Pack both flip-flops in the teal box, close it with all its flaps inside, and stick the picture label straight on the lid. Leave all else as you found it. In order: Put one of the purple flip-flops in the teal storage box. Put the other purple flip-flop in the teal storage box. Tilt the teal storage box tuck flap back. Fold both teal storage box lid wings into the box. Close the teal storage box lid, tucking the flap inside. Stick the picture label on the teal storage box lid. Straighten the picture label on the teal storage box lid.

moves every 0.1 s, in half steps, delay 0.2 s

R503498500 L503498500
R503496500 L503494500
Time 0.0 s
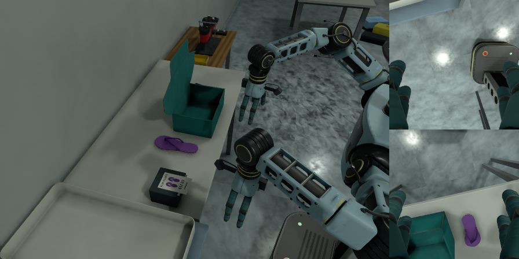C543 R553666459500600500450500413112t519434631i519566631m481566631r481434631e623610490 L532669360500600500550500587112t519566631i519434631m481434631r481566631e587625308

R504486501e499488499 L503484500e499486501
R504470501e499472499 L504470501e499472501
R504454501e499456499 L504454501e499456501
R504438501e497448497 L504440501e499446501
R503432500e498444496 L503432500e497442503
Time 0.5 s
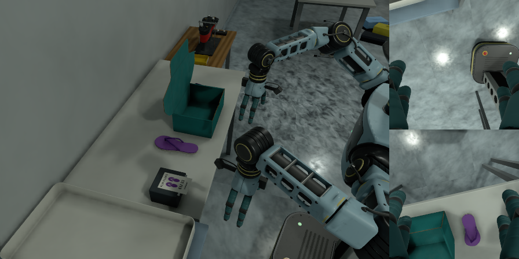C543 R553664459500600500450500413112t519434631i519566631m481566631r481434631e623609490 L532667360500600500550500587112t519566631i519434631m481434631r481566631e587623308

R503434500e497444497 L503434500e497442503
R503440500e497444497 L503438500e497444500
R503440500e499444499 L503440500e497442500
R503440500e499444499 L504440501e499442501
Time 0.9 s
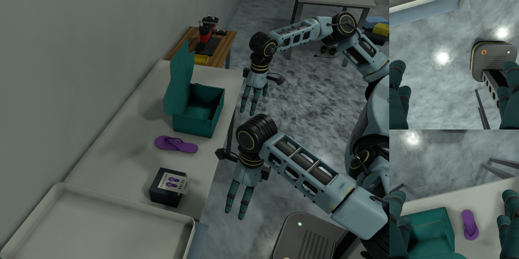C543 R553655459500600500450500413112t519434631i519566631m481566631r481434631e623600489 L532657360500600500550500587112t519566631i519434631m481434631r481566631e587614308

R504442501e499444499 L504442501e499442501
R504444501e499446499 L504444501e499444501
R503446503e499446499 L503446500e497446500
R501444501e499446499 L503444500e497446500
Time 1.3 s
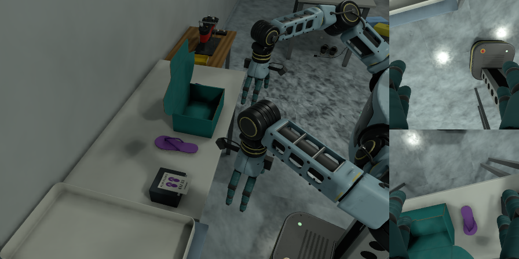C543 R553645458500600500450500413112t519434631i519566631m481566631r481434631e623591489 L532648360500600500550500587112t519566631i519434631m481434631r481566631e587605308

R503444500e497444497 L503442500e497444500
R503446500e497444500 L503444500e497444500
R504452501e496446502 L504452501e499444499
R504466501e496462502 L504466501e499460499
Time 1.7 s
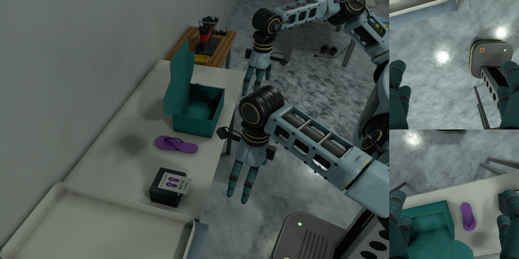C543 R553636459500600500450500413112t519434631i519566631m481566631r481434631e623582489 L532639360500600500550500587112t519566631i519434631m481434631r481566631e587596308

hold
hold
hold
hold
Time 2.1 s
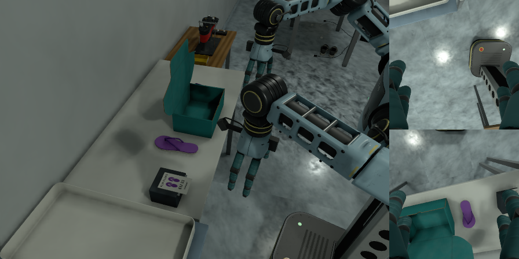C543 R553631459500600500450500413112t519434631i519566631m481566631r481434631e623575490 L532634360500600500550500587112t519566631i519434631m481434631r481566631e587589308

B501499501
B506494503
B513488506
B521481510
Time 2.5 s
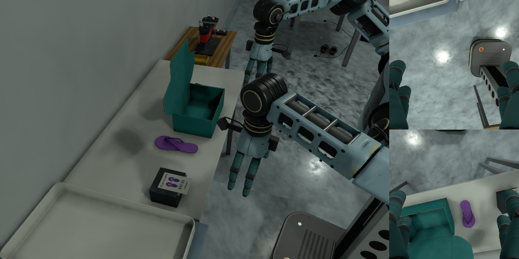C543 R553630459500600500450500413112t519434631i519566631m481566631r481434631e623574490 L532633360500600500550500587112t519566631i519434631m481434631r481566631e587589308

B528475513
B535469517
B540464519
B544460521
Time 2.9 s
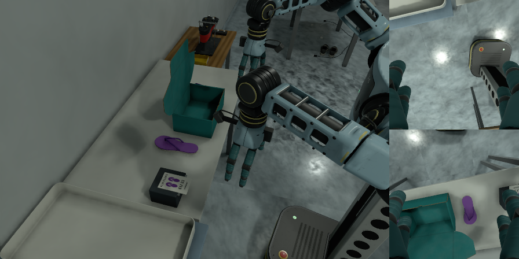C543 R547630468500600500453500412112t519434631i519566631m481566631r481434631e617575500 L530633369500600500547500588112t519566631i519434631m481434631r481566631e586589317

B547457523
B550456524
B551455524
B551455524
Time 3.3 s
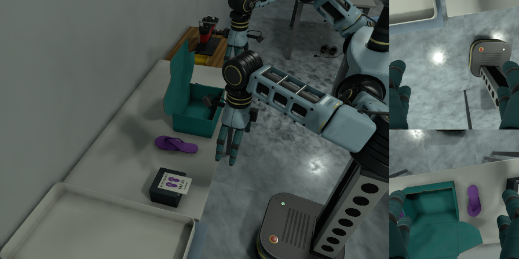C543 R535630485500600500459500409112t519434631i519566631m481566631r481434631e603575521 L524633385500600500541500591112t519566631i519434631m481434631r481566631e584589336

B550455524
B548457523
B544461521
B539465519
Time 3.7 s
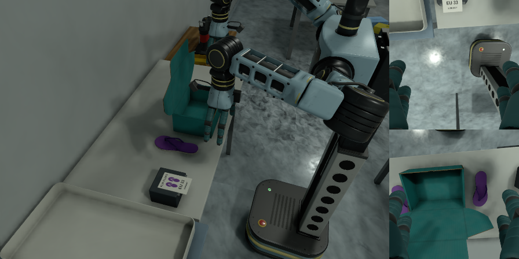C543 R519630504500600500466500406112t519434631i519566631m481566631r481434631e585574544 L516633403500600500534500594112t519566631i519434631m481434631r481566631e580589359

B534469517
B528475514
B521481510
B514488506
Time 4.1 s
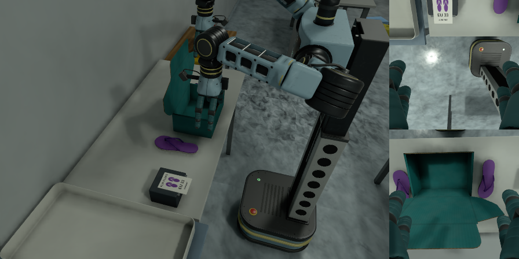C543 R507630517500600500471500404112t519434631i519566631m481566631r481434631e570574561 L509633416500600500529500596112t519566631i519434631m481434631r481566631e576589376

B506494503
hold
hold
hold
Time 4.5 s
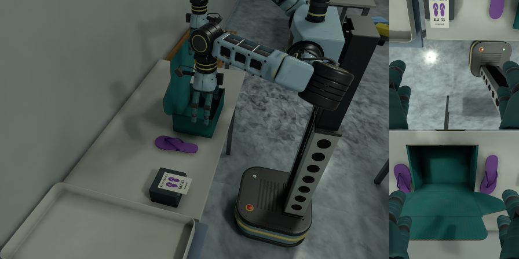C543 R503630521500600500473500404112t519434631i519566631m481566631r481434631e564574568 L507633421500600500527500596112t519566631i519434631m481434631r481566631e574589383

hold
hold
hold
hold
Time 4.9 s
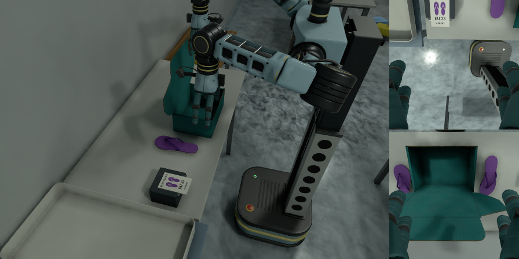C543 R503630520500600500473500404112t519434631i519566631m481566631r481434631e564574568 L507633420500600500527500596112t519566631i519434631m481434631r481566631e573589383

hold
hold
hold
hold
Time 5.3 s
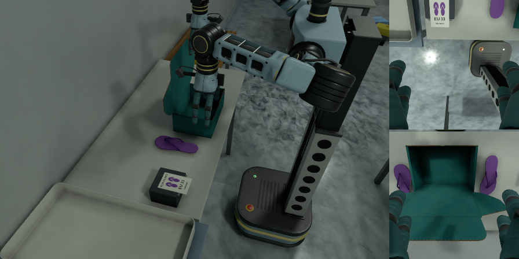C543 R503630520500600500473500404112t519434631i519566631m481566631r481434631e564574568 L507633420500600500527500596112t519566631i519434631m481434631r481566631e573589383

R505516518t500503500i500498500m500498500r500502500 L505518515501502501500t500490500i500510500m500510500r500490500
R507534537500502500500t500509503i500487504m500487504r500513504 L509542528506504503500t500488500i500512500m500512500r500488500
R508558568500504503500t500504500i500496500m500496500r500504500 L511576549510506504500t500489500i500512500m500512500r500488500
R510578594500506503500t500508502i500486503m500486503r500514503 L509604569514506502500t500491500i500510500m500510500r500490500
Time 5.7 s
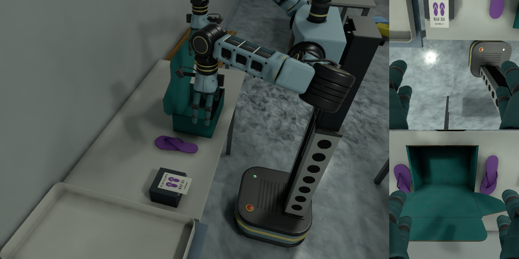C543 R503631521500600500473500404112t519436631i519565631m481565631r481435631e564574568 L507635421500600500528500596107t519561632i519438632m481438632r481562632e573589383

R514592620500508503500t500518503i500471503m500471503r500529503 L503626588518504501500t500493501i500511502m500511502r500489502
R517598634500508503500t500502500i500496500m500496500r500503500 L497638599518502498500t500497500i500503500m500503500r500497500
R520598631501508501500t500509501i500487501m500487501r500513501 L489634599518500498500t500493500i500511500m500511500r500489500
R519594622503506503500t500488496i500518495m500518495r500482495 L484626592515496495500t500482500i500527498m500527498r500473498e425710515
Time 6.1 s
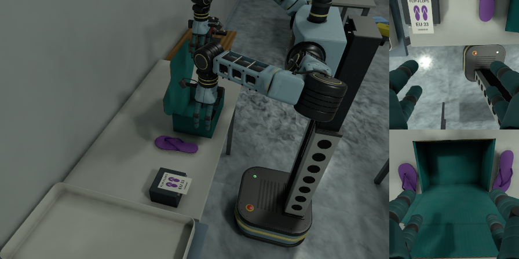C543 R504644536499600500470500405080t519449635i519546635m481546635r481454635e566576579 L508651431499600508530493595083t519550632i519451632m481451632r481549632e571594381

R521596615503506503500t500491497i500515496m500515496r500485496 L479622590513492495500t500496500i500505500m500505500r500495500
R521606615503506503500 L470628596508492494500t500505499i500493499m500493499r500507499
R521620618501506501500e518572577 L465636607501494496500i500484499m500484499r500516499
R521634618501506501500e517596582 L458642614493496499500
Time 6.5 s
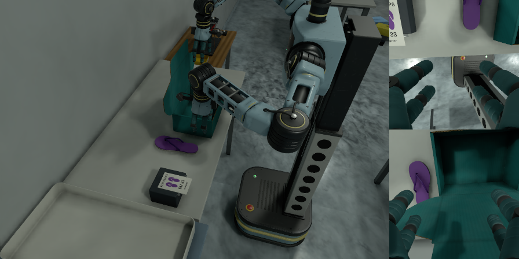C543 R507659556497600501466500406098t519441632i519556632m481556632r481444632e570580593 L505672446502599516528484595058t519540632i519465632m481465632r481535632e559622382

R518644613501506501500e515610575 L457642613484498502500
R517650604501506501500e515614560 L455638606479502505500
R517650593e513610545 L462624590476504508500
R515648580502504504500e511606532 L468602572478506509500
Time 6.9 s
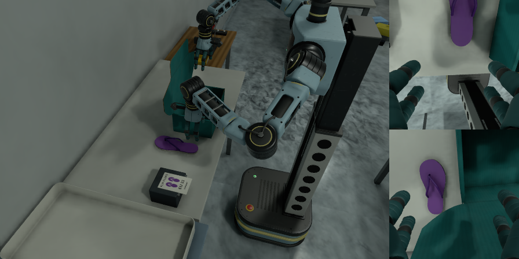C543 R509680574497600501463500407105t519439631i519560631m481560631r481439631e573593605 L498694462504599513525486596081t519549631i519452631m481452631r481548631e549647397

R513634567502504504500e509588520 L478572550482506508500
R513612553 L488542527489504506500
R508580538
R506546520501502501500
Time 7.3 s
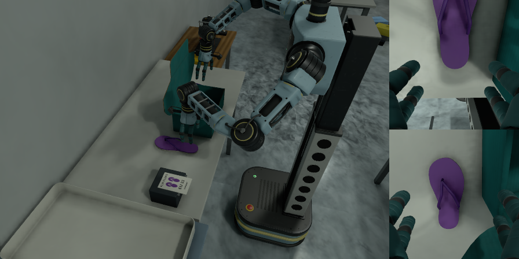C543 R511703587496600501461500408105t519439631i519560631m481560631r481439631e575610611 L492710473502600502528498596081t519549631i519451631m481451631r481549631e542656413

hold
L501500499
R500500500
hold
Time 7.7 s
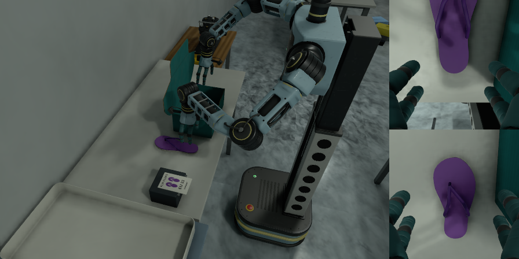C543 R511711590495600502460500408105t519439631i519560631m481560631r481439631e575615612 L492711474500600500529500596081t519549631i519451631m481451631r481549631e541658415

hold
L500524500t500497500i500504500m500504500r500496500
L500552500t500493501i500509501m500509501r500491501
L500582500t500497500i500504500m500504500r500496500
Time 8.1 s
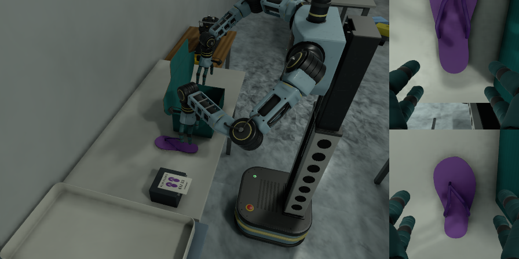C543 R511711590495600502460500408105t519439631i519560631m481560631r481439631e575616612 L492712474500600500529500596081t519549631i519451631m481451631r481549631e541658415

L500598500t500501500i500499500m500499500r500501500
L500600500
L500590497500498503500
L501560499
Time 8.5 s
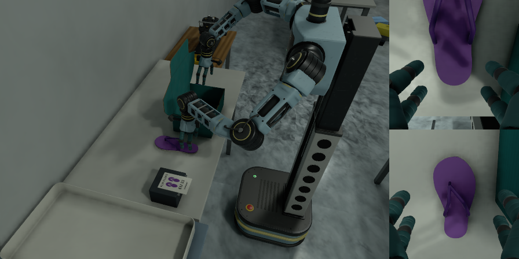C543 R511711590495600502460500408105t519439631i519560631m481560631r481439631e575616612 L491724474501600500529500596074t519546631i519455631m481455631r481545631e542660418

L503532497
hold
hold
hold
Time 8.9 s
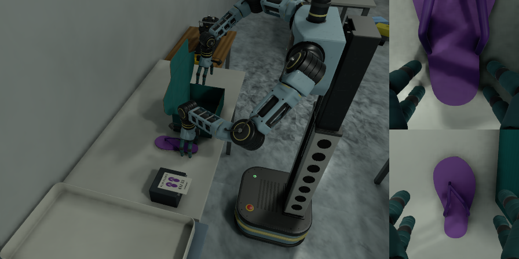C543 R511711590495600502460500408105t519439631i519560631m481560631r481439631e575616612 L491734474500600500528500596077t519547631i519453631m481453631r481547631e543663420

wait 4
L503498500
hold
hold
Lt500488500i500512500m500512500r500488500
hold
Lt500488500i500512500m500512500r500488500
Lt500499500i500501500m500501500r500499500
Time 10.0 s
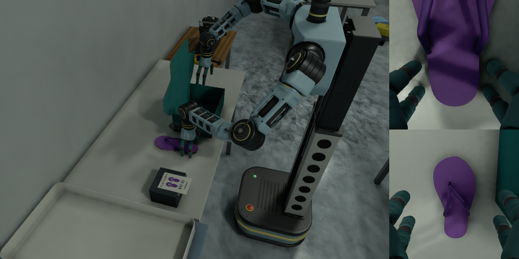C543 R511711590495600502460500408105t519439631i519560631m481560631r481439631e575616612 L491734474500600500528500596075t519545631i519454631m481454631r481546631e544663420

Lt500497500i500507500m500504500r500496500
Lt500492499i500514499m500510499r500490499
Lt500489499i500518498m500515498r500486498
Lm500512498
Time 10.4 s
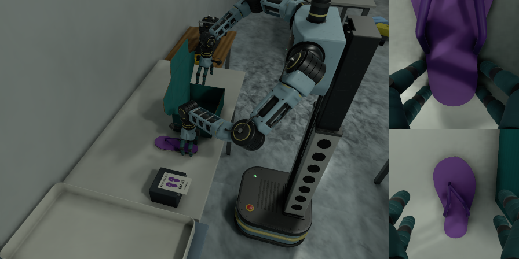C543 R511711590495600502460500408105t519439631i519560631m481560631r481439631e575616612 L491734474500600500528500596062t519538631i519461631m481464631r481536631e544663420

Lt500490499
Lr500490498
L501486499i500514498
L501462499
L501432501499492499500
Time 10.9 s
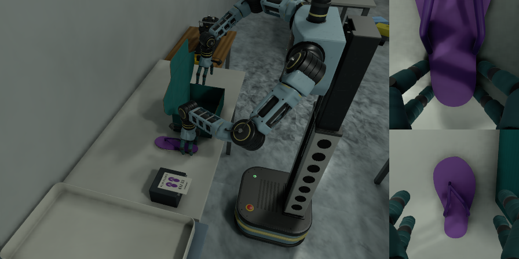C543 R511711590495600502460500408105t519439631i519560631m481560631r481439631e575616612 L491734474500600500528500596054t519535631i519465631m481468631r481531631e544663420

L501402501499478499500e491484492
L503388503497460497500
L506390505496444496500
L507402510494434495500
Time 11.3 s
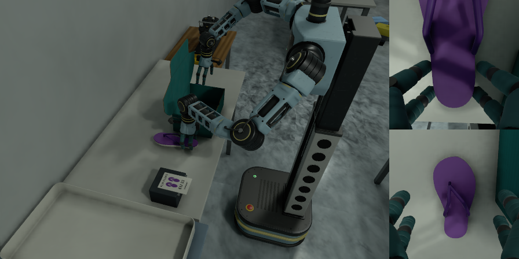C543 R511711590495600502460500408105t519439631i519560631m481560631r481439631e575615612 L491723474500600500522500598051t519534631i519466631m481470630r481530630e543661418

L508418515496428493500
L509434525496426493500i500510498e477490525
L514452535496426493500m500506499e470484526
L519464550494426495500t500495499i500509498m500505499r500494499e470484535
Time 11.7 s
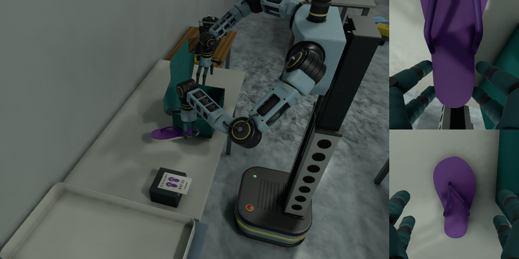C543 R511711590495600502460500408105t519439631i519560631m481560631r481439631e575615611 L492708476503600498487502599050t519533631i519467631m481471630r481530630e541659419

L523474566494426495500i500508498r500495499e469488545
L528482587494426495500i500507499m500504500e466486559
L536488608494426495500t500496500m500503500r500496500e467490576
L541490629496428493500e469488592
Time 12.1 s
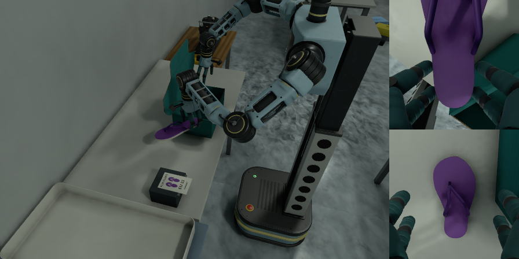C543 R511711590495600502460500408105t519439631i519560631m481560631r481439631e575615612 L495703484507600497448506585049t519533631i519468631m481471630r481529630e537657424

L547492646497432494500i500507499e475490608
L552490655496436496500
L553488660497442497500i500506499r500497499
L553486660497448497500t500497499
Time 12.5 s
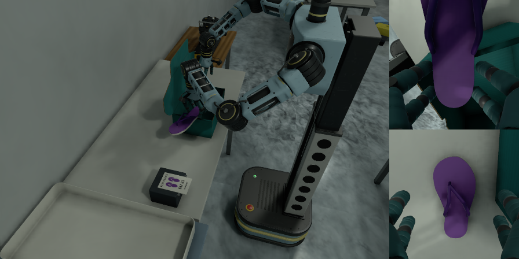C543 R511711590495600502460500408105t519439631i519560631m481560631r481439631e575615612 L501701505512599498420511559050t519533631i519467631m481470631r481530631e532655437

L552484658497454497500
L547486640499462499500t500496499
L539486616500470500500t500495499i500508498m500505499r500494499
R503498497 L529490580500480500500t500494499i500509498m500506499r500493499
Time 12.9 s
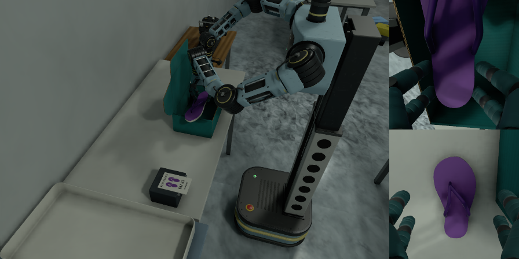C543 R511711591495600502460500408105t519439631i519560631m481560631r481439631e575615612 L509700531514599499407514534050t519534631i519467631m481470631r481530630e532654458

L518494545
L508496518i500510499
hold
hold
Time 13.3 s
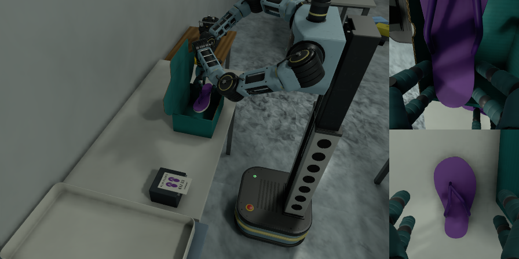C543 R511712591495600502460500408105t519439631i519560631m481560631r481439631e575615612 L513698544515599500404514524049t519533630i519467630m481471631r481529630e534650472

Li500509499r500495500
Lt500495500i500508499
Lt500496500m500504500r500496500
Li500507499
L503498494
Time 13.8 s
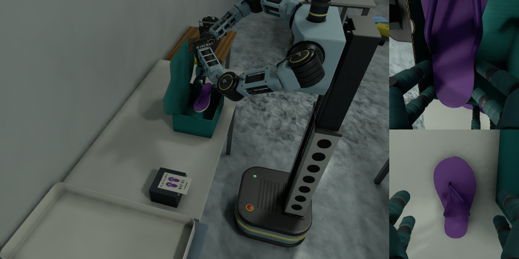C543 R511711590495600502460500408105t519439631i519560631m481560631r481439631e575615612 L513698544515599501404514523049t519533630i519468631m481471631r481529631e535650473

Li500506499m500503499r500497499
Lt500497499i500505499m500502499
hold
Li500506499
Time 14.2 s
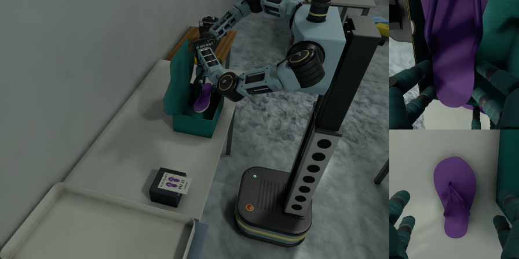C543 R511711590495600502460500408105t519439631i519560631m481560631r481439631e575615612 L513698544515599501404514523049t519533631i519468631m481471631r481530631e535650473

Lt500495499i500509498m500505499r500495499
Lm500506499r500494499
R500502497501498501500t500506500i500494500m500494500r500506500 L501502499500498500500t500486498i500517496m500514497r500486497
R494518497503494506500t500512500i500488500m500488500r500512500 L503518500i500517497
R487538499505488513500t500512500i500488500m500488500r500512500e494532495 L507538501503494500500
R480564503506484517500t500512500i500488500m500488500r500511500e493550490 L510566504503492500500t500490499i500516497m500512498r500489498
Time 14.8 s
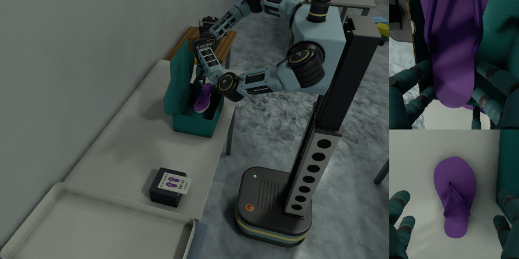C543 R511712590495600502460500408103t519440631i519560631m481560631r481440631e575615612 L513698544515599501404514523049t519533630i519468631m481471630r481529630e535650473

R475580506506484517500t500511500i500488500m500488500r500511500e487562482 L513590507504490498500t500493499i500512498m500508499r500493499
R473582508t500504500i500495500m500495500r500505500 L513602507503492500500t500495500i500509499m500505500r500497500
R476572508t500514499i500479499m500479499r500521499 L511602502503494500500t500497500i500506499m500502500r500499500
R485548505t500503500i500497500m500497500r500505500 L510590498t500498500i500504499m500501500r500501500
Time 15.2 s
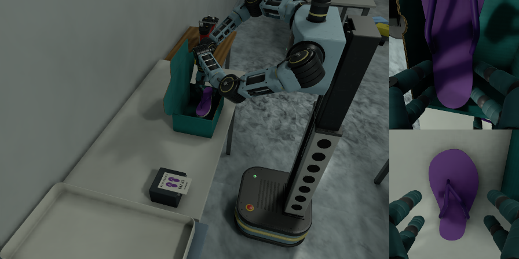C543 R508720591488599504467500406074t519455631i519546631m481546631r481453631e574621610 L514707545515599502403515520046t519531630i519469631m481472630r481527630e537653473

Rt500512499i500483498m500483498r500517498 L508576497t500498500i500503500m500499500r500501500
Rt500496500i500505500m500505500r500496500 L507558496501498501500t500498500i500502500m500498500r500501500
Rr500495500 L506544497m500499500
L503528497t500496499i500506499m500503500r500497500
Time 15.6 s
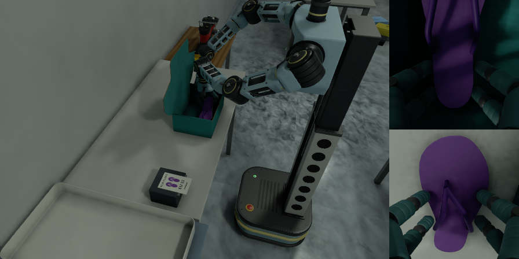C543 R505729592486599504469500405054t519464631i519535631m481535631r481465631e571628607 L515723546516599504403515518048t519532631i519468631m481471631r481529631e541655475

Ri500505500 Lt500493499i500510498m500507499r500494499
Ri500503500 Lt500492499i500512498m500509499r500492499
Lt500492499
L503498497t500493499i500511498m500507499r500494499
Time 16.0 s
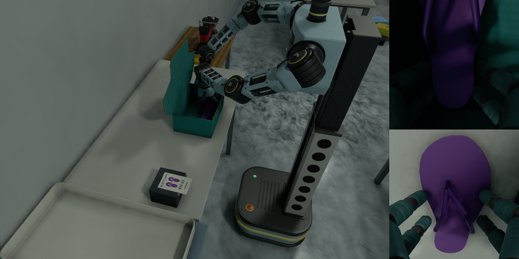C543 R505730592485599505469500405062t519460631i519538631m481538631r481461631e571628606 L516728546515599504403514517049t519532631i519467631m481470631r481529631e542656477

Lt500494499i500510498m500506499r500496499
Lt500495499i500508499m500504499r500497500
Lt500496499i500506499m500503499r500499500
Lm500502499
R503498497 Lt500496500i500505500m500502500r500499500
Li500506500m500503500r500498500
Lt500494499i500509499m500505499r500496499
Lm500506499r500495499
hold
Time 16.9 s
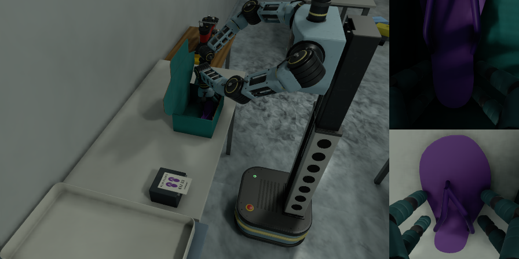C543 R505730592485599505469500405063t519460631i519540631m481539631r481461631e571628607 L516729546515599504402514517049t519532631i519467631m481470631r481529631e542656477

Lm500505499r500496499
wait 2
Rt500512500i500488500m500488500r500512500 Lt500498500i500504500m500502500r500499500
Lt500501500i500499500m500499500r500500501
Rt500512500i500488500m500488500r500512500 Lt500502500i500498500m500498500r500502500
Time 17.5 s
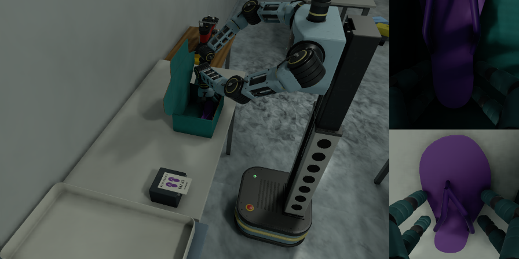C543 R505730592485599505469500405063t519460631i519540631m481539631r481461631e571628607 L516729546515599504402514517049t519532631i519467631m481470631r481529631e542656477

R503498497t500505500i500495500m500494500r500505500 Lt500504500i500496500m500496500r500504500
Rt500505500i500495500m500500499r500500499 Lt500510500i500490500m500488500r500513500
Rt500501500i500498499m500498499r500503499 Lt500511500i500489500m500488500r500513500
Rt500503499i500493498m500492498r500508498 Lt500507500i500494500m500491500r500510500
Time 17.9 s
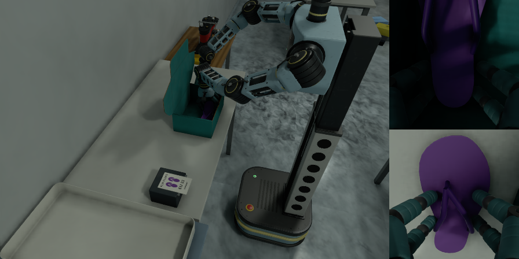C543 R505730592485599504469500405040t519473631i519529631m481529632r481469632e572628607 L516729546515599504402514517055t519535631i519464631m481467631r481532631e542656477

Rt500505498i500489497m500487497r500514497 Lt500502500
Rt500507498i500488497m500485497r500516497
Rt500504500i500493499m500488498r500512498 Li500501500
Rt500500501i500499500m500492498r500508498
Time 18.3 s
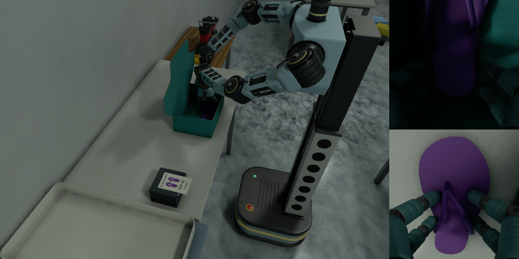C543 R505730592485599505469500405029t519477630i519522629m481527631r481472631e572628607 L516729546515599504402514517071t519543631i519456631m481457631r481543631e542656477

Ri500502501m500493499r500506499
R504486496t500497500i500505501m500496499r500504499 L500486497
R513464493t500496501i500506502m500497500r500503500 L500466497
R528438491501496501500 L496440499e488498489
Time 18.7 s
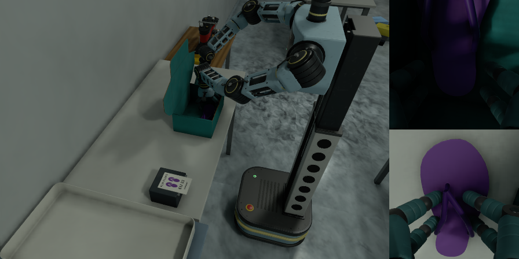C543 R505730592486599505469500405022t519480630i519518629m481525631r481473631e571628607 L516729546515599504402514517070t519543631i519457631m481457631r481543631e542656477

R548414490501490501500m500498500 L494420497e484492488
R573410492504478501500i500502501m500498500 L490402499
R565432495501478501500r500504500e564462549 L491420497501502501500
R545464499m500497500 L494450497
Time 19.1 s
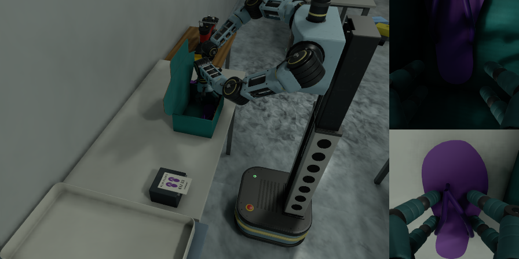C543 R509720591485599505472500404031t519476631i519523630m481526631r481473631e575623611 L515719546515599504402514517070t519543631i519457631m481457631r481543631e540656475

R520486499500492500500r500505500
Rm500496500
hold
Rm500495499r500505499
